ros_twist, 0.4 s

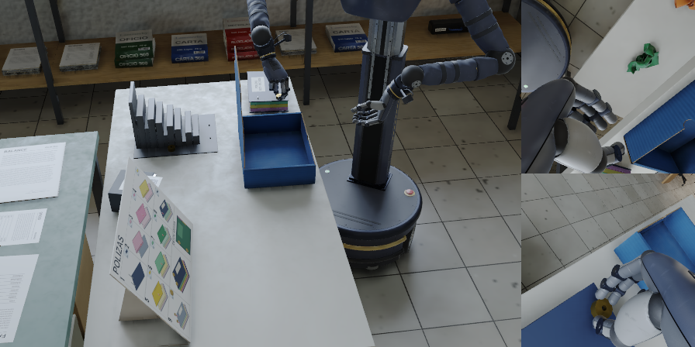R 291 -278 867, 0 -1 -100, 57 82 -1, 18, tips 14 29 124, 25 60 125, 6 62 125, -9 40 61, -20 39 55. L 389 42 916, 33 -92 -21, 7 -20 98, 24, tips 15 -28 124, 21 -66 125, 4 -66 125, -12 -67 122, -28 -69 109. Base. Camera 2092 494 2046, -71 -34 -62, -42 91 -2

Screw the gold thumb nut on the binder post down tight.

right_twist: {linear: {x: 0.001, y: 0.000, z: 0.000}, angular: {x: -0.01, y: -0.01, z: -1.36}}
right_gripper: {position: 0.003}
right_thumb: {thumb_x: 0.000, thumb_y: 0.000, thumb_z: 0.000}
right_index: {index_x: -0.001, index_y: -0.003, index_z: 0.001}
right_middle: {middle_x: 0.000, middle_y: 0.000, middle_z: 0.000}
right_ring: {ring_x: 0.000, ring_y: 0.000, ring_z: -0.007}
right_little: {little_x: -0.002, little_y: 0.000, little_z: -0.003}
left_twist: {linear: {x: 0.000, y: 0.000, z: 0.000}, angular: {x: 0.00, y: 0.00, z: 0.00}}
left_gripper: {position: 0.024}
left_thumb: {thumb_x: 0.000, thumb_y: 0.000, thumb_z: 0.000}
left_index: {index_x: 0.000, index_y: 0.000, index_z: 0.000}
left_middle: {middle_x: 0.000, middle_y: 0.000, middle_z: 0.000}
left_ring: {ring_x: 0.000, ring_y: 0.000, ring_z: 0.000}
left_little: {little_x: 0.000, little_y: 0.000, little_z: 0.000}
cmd_vel: {linear: {x: 0.000, y: 0.000}, angular: {z: 0.000}}
